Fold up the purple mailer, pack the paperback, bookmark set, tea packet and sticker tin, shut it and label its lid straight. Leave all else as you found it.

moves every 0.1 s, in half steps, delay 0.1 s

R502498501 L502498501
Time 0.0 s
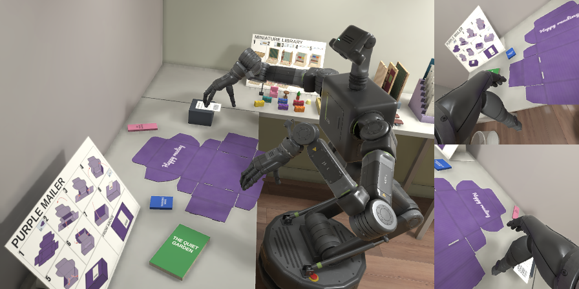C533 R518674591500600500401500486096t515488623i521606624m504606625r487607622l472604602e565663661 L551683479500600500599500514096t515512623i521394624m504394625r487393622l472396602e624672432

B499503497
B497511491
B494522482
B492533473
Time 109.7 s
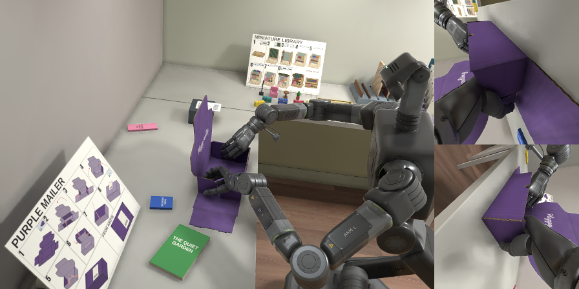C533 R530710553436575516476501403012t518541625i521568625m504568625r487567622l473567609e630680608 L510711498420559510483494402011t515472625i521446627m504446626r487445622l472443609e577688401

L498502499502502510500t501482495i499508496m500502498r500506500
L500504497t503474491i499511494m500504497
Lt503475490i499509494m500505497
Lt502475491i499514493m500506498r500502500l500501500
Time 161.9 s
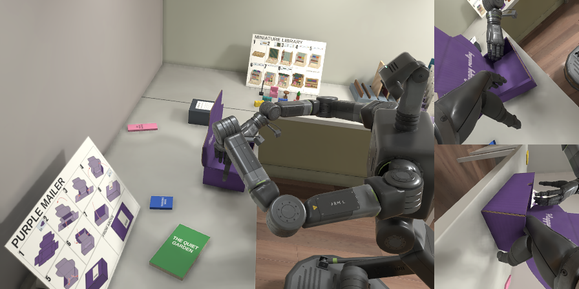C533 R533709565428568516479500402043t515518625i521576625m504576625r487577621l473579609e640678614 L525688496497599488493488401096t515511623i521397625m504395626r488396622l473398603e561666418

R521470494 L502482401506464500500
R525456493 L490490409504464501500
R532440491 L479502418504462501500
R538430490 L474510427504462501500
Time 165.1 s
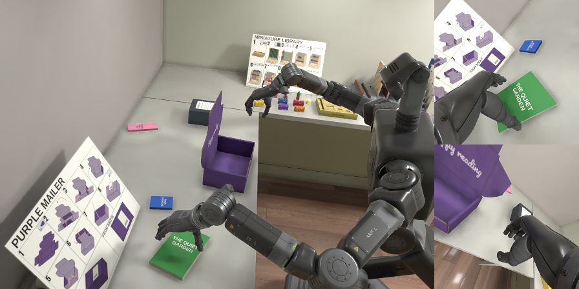C533 R559683594500600500402500521043t515518625i521576625m504576625r487577621l473579609e649665622 L492703431500600501590500456096t515512623i521394624m504394626r488393622l472396602e581669383

hold
R503498500500500500500
hold
Lt500501500i500498500m500499500
Lt501507497i500492496m500495497r500498499l500499500
Lt499515493i500485492m500487493r500493496l500495497
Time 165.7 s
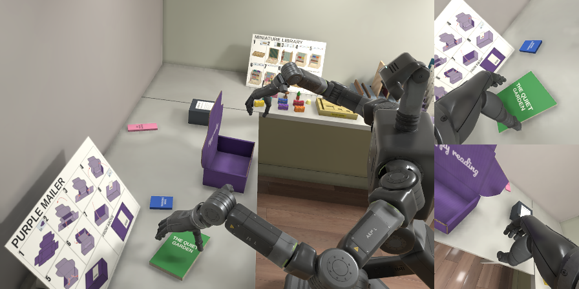C533 R560683594500600500402500522043t515518625i521576625m504576625r487577621l473579609e649665622 L492703431500600501590500456096t515513623i521394624m504394625r488393622l472396602e581669383

Lt500519488i500481487m500484489r500483489l499491494
Lt502517487i500484487m500485489r500481486l498483486
Lt500510490m500491492r500488490l498484484
Lt500505494i500495495m500492493r500494494
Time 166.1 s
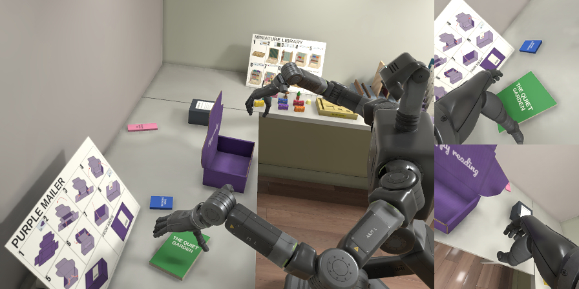C533 R560683594500600500402500522043t515518625i521576625m504576625r487577621l473579609e649665622 L492703431500600501590500456096t516534610i521373610m504376613r487375610l471383593e581669383

Lt497502498r500495496l499494493
Lt500501499r500496497l500499499
L502508501t500495504i500505504m500504504r500505504l501503504
L502524504r500506505
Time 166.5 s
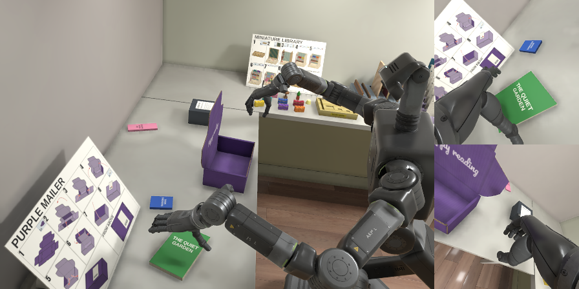C533 R560683594500600500402500522043t515518625i521576625m504576625r487577621l473579609e649665622 L492703431500600501590500456096t514536607i521370607m504370608r487369605l470376584e581669383

L502538504t500496504i500505504m500505504l501503503
L500538503t500498503i500504504m500505504r500504503l501504504
L502534501t500498502i500504503
L503532500t500497502i500503503
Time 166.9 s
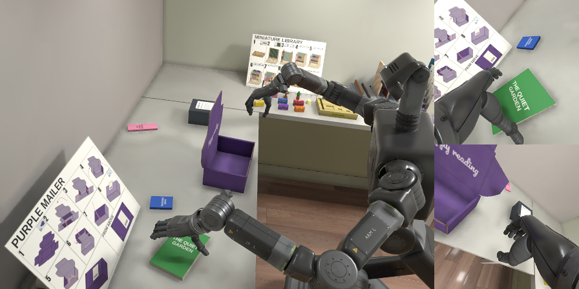C533 R560683594500600500402500522043t515518625i521576625m504576625r487577621l473579609e649665622 L492710432500600501590500456096t515531612i521377613m504377614r487377611l471381590e582672384

L503524500t500497502m500501501r500501501l500501501
Lt500499501i500502501m500501501
Li500501500
Lt501500500i500501500m500501500
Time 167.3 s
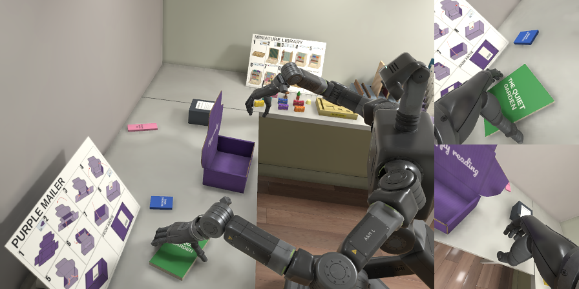C533 R560683594500600500402500522043t515518625i521576625m504576625r487577621l473579609e649665622 L492715432500600501590500456096t515528614i521380615m504379616r488378612l471382591e582673384

Lt500499501i500499500l500500501
Lt500499500
hold
Lm500499500
hold
L502496501
Lt501500500
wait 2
Lt500496503i500506504m500505504r500505504l501504504
L501500498t500495503
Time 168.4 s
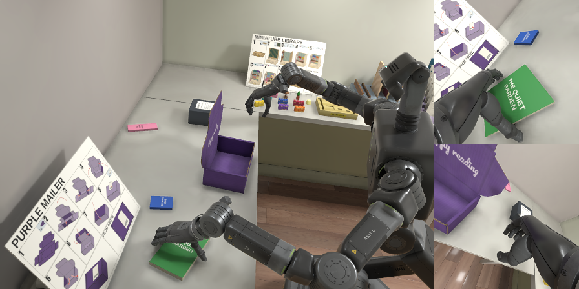C533 R560683594500600500402500522043t515518625i521576625m504576625r487577621l473579609e649665622 L492714432500600501590500456096t515527614i521379615m504379616r488379612l471382592e582673384

Li500506504m500506504r500505504l500505504
Li500506503m500506503r500506504l500505504
L502498501500498500500t500499501i500506503m500506503r500506504l500505504
Lt500499501i500505503m500505503r500507503l500505504
